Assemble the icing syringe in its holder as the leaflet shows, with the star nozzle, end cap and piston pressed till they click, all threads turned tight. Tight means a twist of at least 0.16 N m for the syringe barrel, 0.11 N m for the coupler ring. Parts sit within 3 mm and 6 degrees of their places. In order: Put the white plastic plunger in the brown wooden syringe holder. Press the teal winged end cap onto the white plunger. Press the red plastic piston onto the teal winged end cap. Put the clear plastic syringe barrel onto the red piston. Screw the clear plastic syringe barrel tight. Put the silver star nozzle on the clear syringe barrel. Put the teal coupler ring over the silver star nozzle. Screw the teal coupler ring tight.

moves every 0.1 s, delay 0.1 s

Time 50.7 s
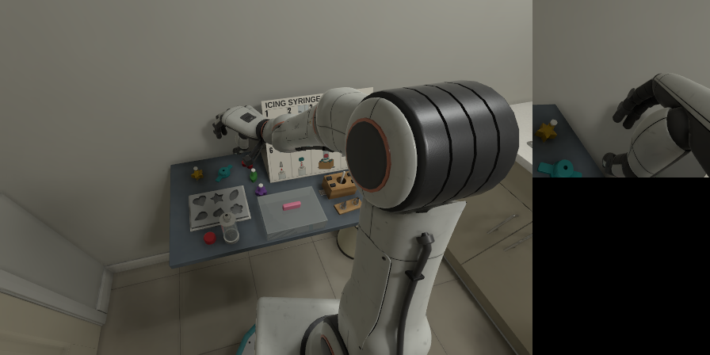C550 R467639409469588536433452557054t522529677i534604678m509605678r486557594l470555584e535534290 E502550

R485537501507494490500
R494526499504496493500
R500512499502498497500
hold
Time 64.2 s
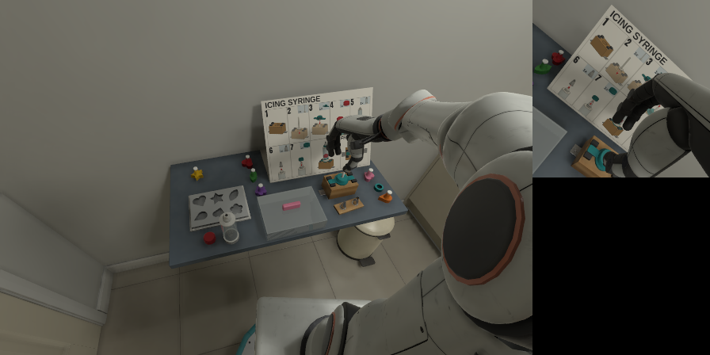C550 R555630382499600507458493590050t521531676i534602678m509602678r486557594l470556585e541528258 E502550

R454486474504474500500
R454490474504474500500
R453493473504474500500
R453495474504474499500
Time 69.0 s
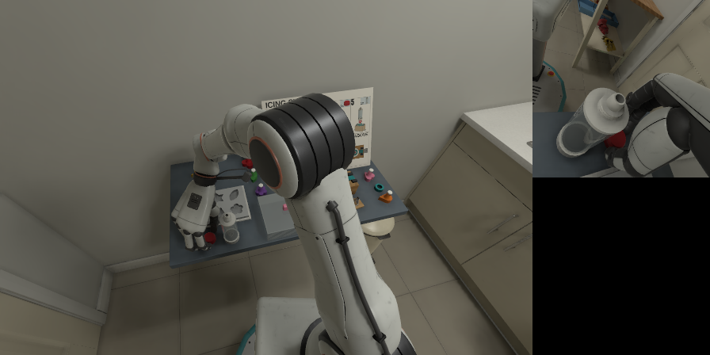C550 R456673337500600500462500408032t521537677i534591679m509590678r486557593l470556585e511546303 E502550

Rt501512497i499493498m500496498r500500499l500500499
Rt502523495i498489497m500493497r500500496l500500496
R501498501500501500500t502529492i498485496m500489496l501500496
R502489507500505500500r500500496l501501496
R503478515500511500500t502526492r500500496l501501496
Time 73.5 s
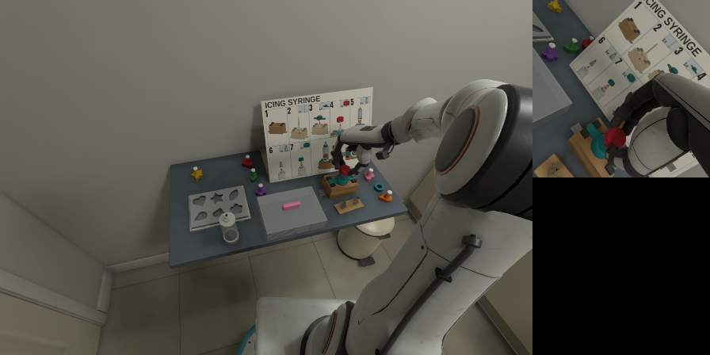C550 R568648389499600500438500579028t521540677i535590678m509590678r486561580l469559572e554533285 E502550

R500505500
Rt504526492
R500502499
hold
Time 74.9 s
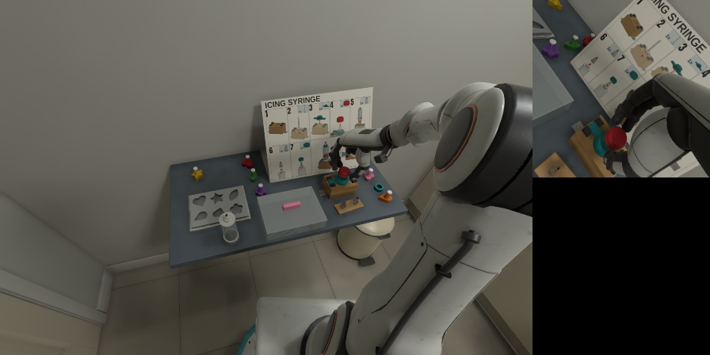C550 R568650389500600500438500579046t521532676i534599678m509599678r486561583l469558574e554534286 E502550

Rr500496506l502497505
Rr500497505l501498504
R500498499
Rr500500503l500500502
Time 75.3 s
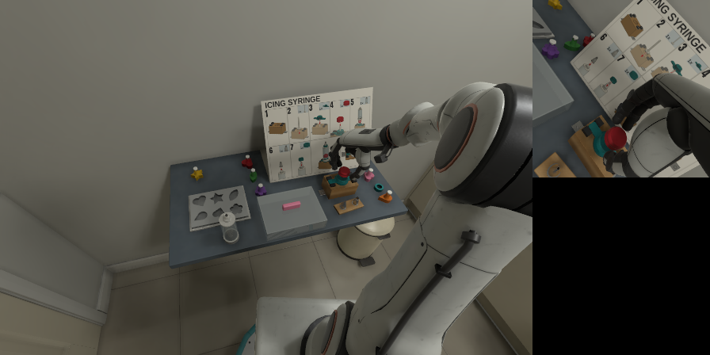C550 R568650389500600500438500579047t521532677i534600678m509601678r486556592l470554582e554533286 E502550

R500497499r500501502l500501502
R500492499
R500487498l500501502
R500485498
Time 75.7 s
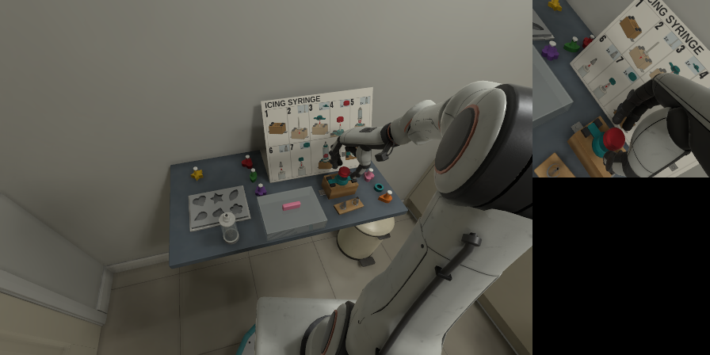C550 R568647389499600500438500579047t521532677i534600678m509601678r486557594l470555584e553533285 E502550

R500488498
R500493499
hold
hold
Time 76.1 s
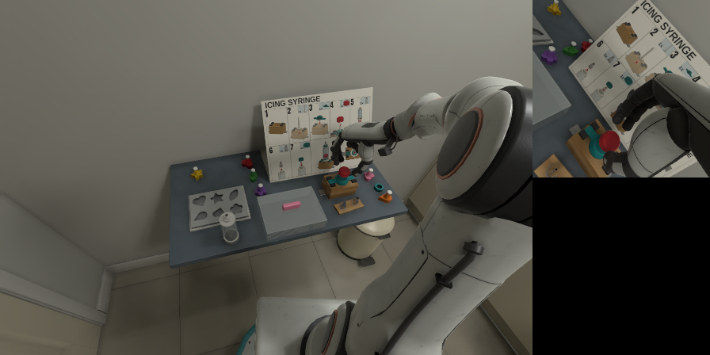C550 R568644389500600500438500579047t521532677i534600678m509601678r486557594l469555585e553532283 E502550

hold
Rt500506500i500495500m500495500
hold
Rt500505500i500495500m500495500
Rt500505500i500495500m500495500
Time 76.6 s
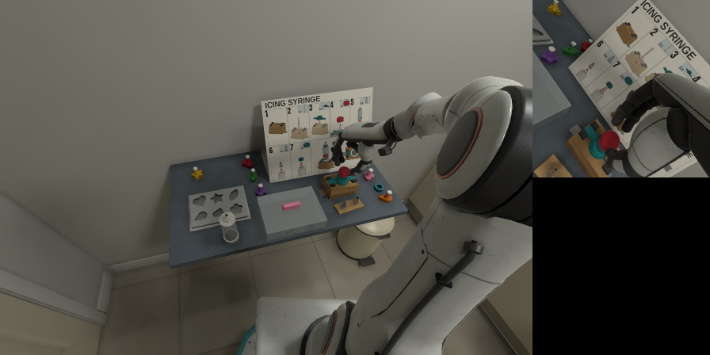C550 R568644389500600500438500579037t522537677i534596678m509596678r486557594l469555585e553532283 E502550

Ri500495500m500495500
Rt500505500i500494500m500495500
Rt500504500i500494500m500495500
Rt500504500i500494500m500495500
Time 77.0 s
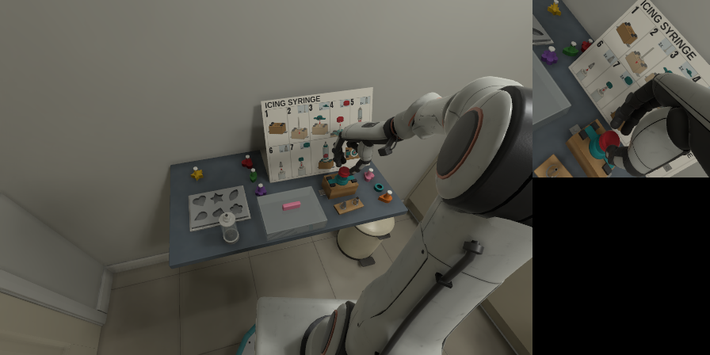C550 R568644389500600500438500579024t522543677i534588678m509589678r486557594l469555585e553532283 E502550

Rt500505500i500494500m500495500
Rt499505500i500494500m500495500
Rt499505500i500494500m500495500
Rt500505500i500494500m500495500
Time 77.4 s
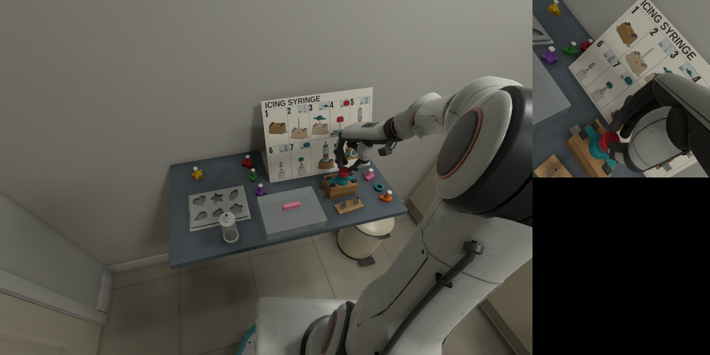C550 R568644389500600500438500579011t521549677i534580678m509583678r486557594l469555585e553532283 E502550

Rt500505500i500494500m500495500
Rt500505500i500495500m500495500
Rt500505500m500495500
Rt500505500m500496500
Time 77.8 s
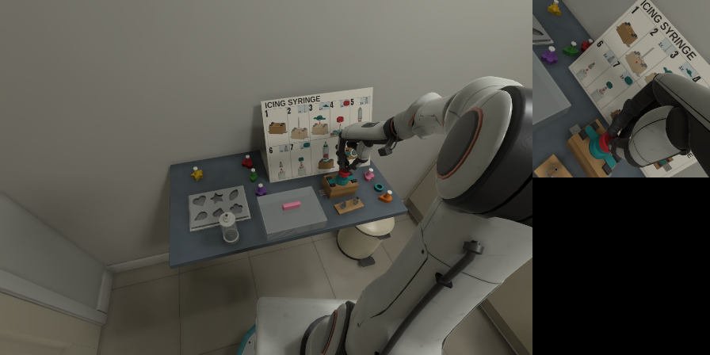C550 R568644389500600500438500579000t521555677i534574679m509576678r486557594l469555585e553532283 E502550

R499502499t500504499i499497499m500499499
R499507499t501511496i499494497m500495497r500501497l501500497
R500511499t502519493i498490496m499491496r500500496l501501496
R500514498t503524490i497489495m499489495r500500496
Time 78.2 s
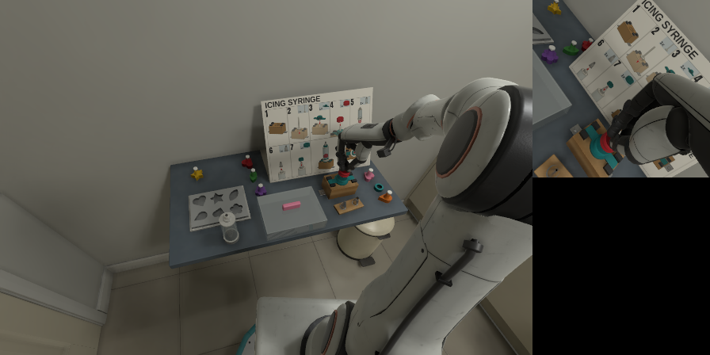C550 R568645389500600500438500579000t522559676i534572678m509573677r486557592l470556583e553533284 E502550

R500519499r500500496l501501496
R500524499r500500496
R500526498r500501496l501501497
Rr500501496l500501497
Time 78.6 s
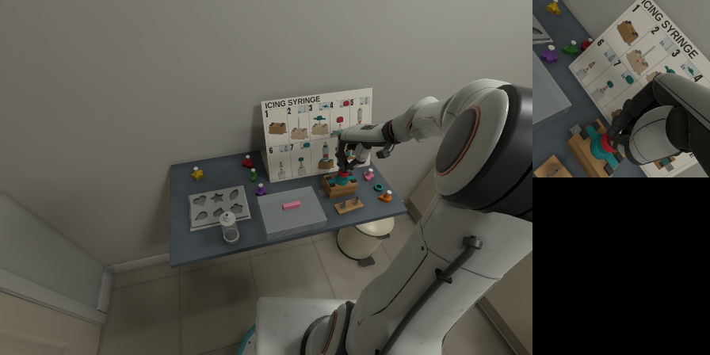C549 R568646390499600501439499579000t521560675i533571677m509571676r486557587l470557578e554533286 E502550

R500520499r500501496l500501497
R500510499r499501496l500501497
R501501499
R501491499r499502498l500501498
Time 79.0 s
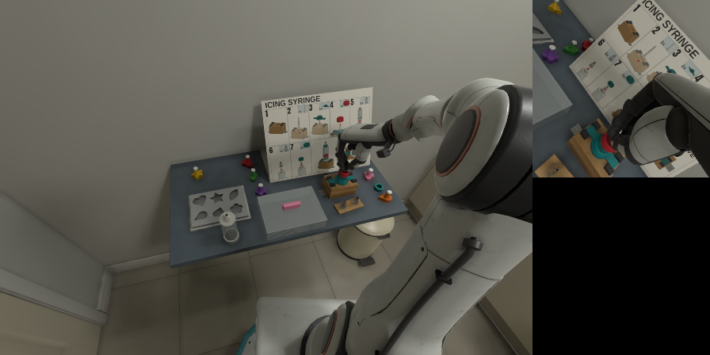C550 R568646389499600500438500579000t521561675i533571677m509571676r486558581l470559574e553533284 E502550

R500487499r500502498
hold
Rr500502499l500500499
hold
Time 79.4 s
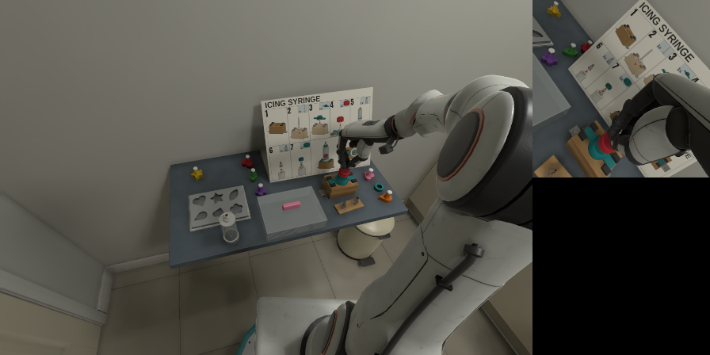C550 R568643388499600500438500579000t521561675i533571677m509571676r486561580l469559572e552532283 E502550

hold
R498485498501498501500t502517493i498494497m499496497r500500501l500500501
R494470496501496502500t501495499i502512501m500513501r499500504l501499502
R482464491502494504500t499469502i502529502m500532503r500497507l501497506
R468469485502491506500t499460503i501530502m500536503r500496511l501497510
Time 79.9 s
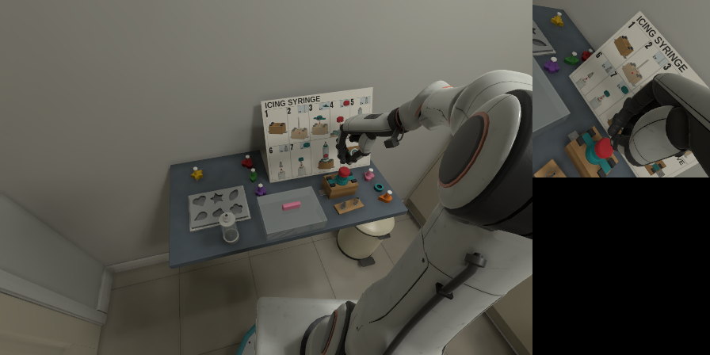C550 R566634388497600501435497576000t522559674i534578677m509579676r486561582l469558574e551531280 E502550

R458476481502490507500t499470501i499524500m500524501l501498508
R453482479503490507500t501489500i499512499m500509499r500499506l501499505
R450489478503490507500
R450493477503489507500l500500501
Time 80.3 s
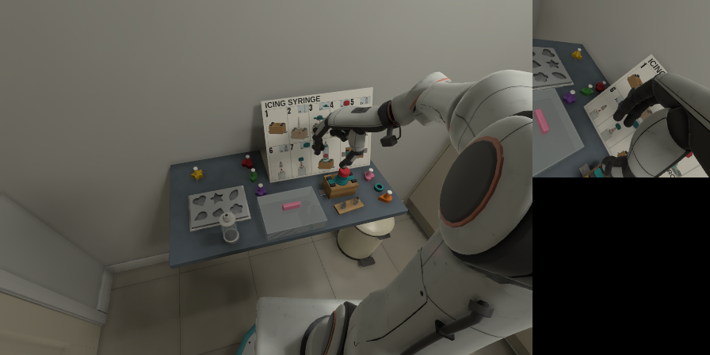C550 R547625380488599505426488566064t521523677i534609678m509610678r486557593l470555584e546529271 E502550

R450496477503489508500
R451498477504490508500
R450500477504490508500
R450501477504490507500
